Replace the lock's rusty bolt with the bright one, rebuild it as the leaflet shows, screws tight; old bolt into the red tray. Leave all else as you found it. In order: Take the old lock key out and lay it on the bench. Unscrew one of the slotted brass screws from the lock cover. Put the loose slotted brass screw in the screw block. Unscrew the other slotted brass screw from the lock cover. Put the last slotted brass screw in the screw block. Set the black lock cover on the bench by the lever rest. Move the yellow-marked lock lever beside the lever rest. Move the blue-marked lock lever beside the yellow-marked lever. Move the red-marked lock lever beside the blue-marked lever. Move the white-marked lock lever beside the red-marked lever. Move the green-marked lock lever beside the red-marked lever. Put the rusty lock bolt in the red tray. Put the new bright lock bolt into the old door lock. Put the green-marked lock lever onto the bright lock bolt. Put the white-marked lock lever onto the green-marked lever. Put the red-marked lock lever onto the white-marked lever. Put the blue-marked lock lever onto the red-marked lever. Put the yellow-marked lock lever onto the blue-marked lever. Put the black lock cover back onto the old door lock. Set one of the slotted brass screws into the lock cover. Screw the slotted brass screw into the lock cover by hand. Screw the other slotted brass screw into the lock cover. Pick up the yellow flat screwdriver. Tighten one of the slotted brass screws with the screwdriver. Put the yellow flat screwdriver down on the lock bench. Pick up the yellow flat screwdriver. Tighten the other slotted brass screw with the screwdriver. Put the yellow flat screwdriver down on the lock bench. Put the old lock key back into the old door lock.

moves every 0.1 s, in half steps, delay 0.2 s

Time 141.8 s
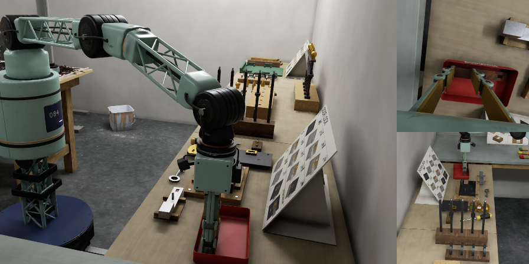C520 R515639440500600500515500599051e436529523

hold
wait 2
R500500500500500500510
hold
hold
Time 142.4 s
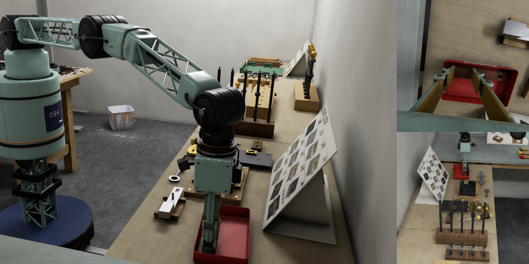C520 R515639440500600500515500599051e436530523

hold
R500500500
R500488500
R500472502
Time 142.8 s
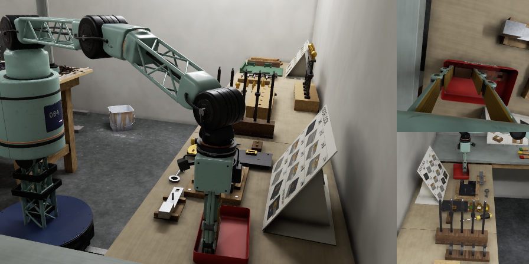C520 R515639440500600500515500599062e436530523

R496444504
R493424509
R480434520
R469462533
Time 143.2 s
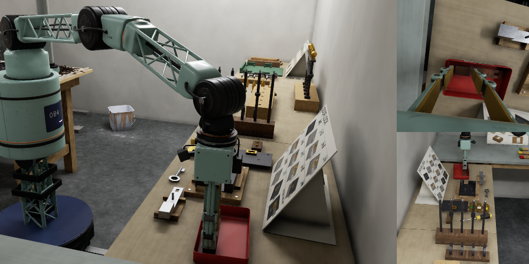C520 R515631440500600500515500599062e436524524

R462484540500502500500
R459486547
R450490556502502502500
R440496565
